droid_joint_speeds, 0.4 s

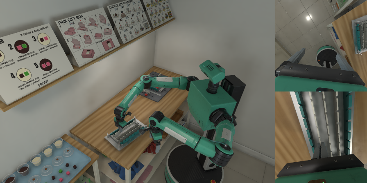R joints 92 19 -106 64 -82 76 14, 731 -126 54, -1 0 -100, -50 87 0, 3. L joints 117 48 -100 96 -71 98 -132, 587 275 319, 0 0 -100, 0 -100 0, 110. Torso joints 564. Base. Camera 917 1061 1329, -21 -78 -59, -97 25 2

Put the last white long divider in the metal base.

[-0.04, -0.01, -0.01, -0.03, -0.02, -0.03, -0.01, 1.00, 0.00, 0.00, 0.00, 0.00, 0.00, 0.00, 0.00, 0.00, 0.000, 0.000, 0.000, 0.000]
